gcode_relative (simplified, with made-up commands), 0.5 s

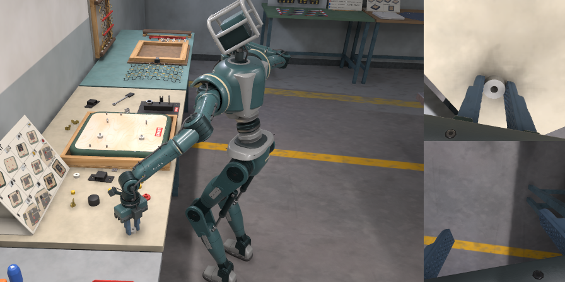R 294 -455 186, 0 0 -100, 71 70 0, 110. L 54 743 13, 0 0 -100, -26 -96 0, 26. Base. Camera -706 1581 1030, 41 -76 -50, -87 -50 4

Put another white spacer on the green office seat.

T2 G91 G1 X5.6 Y-7.0 Z31.0 A0.0 B0.0 C0.0 S18.5
